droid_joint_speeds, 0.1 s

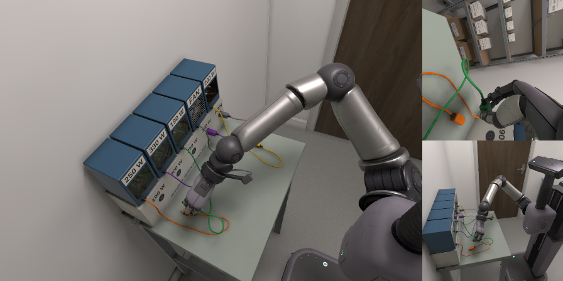R joints 136 25 53 103 -39 -20 -50, 506 90 946, 46 13 -88, -2 99 14, 13, tips 12 24 105, 20 49 106, 5 49 106, -8 36 48. Torso joints 622. Base. Camera 248 286 1579, 39 -51 -77, -87 -47 -13

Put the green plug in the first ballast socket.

[-0.23, -0.07, 0.07, -0.26, 0.00, -0.06, -0.15, 1.00, 0.000, 0.000, 0.000, 0.000, 0.000, 0.000, 0.000, 0.000, 0.000, 0.000, 0.000, 0.000, 0.001, 0.000, 0.000, 0.00]
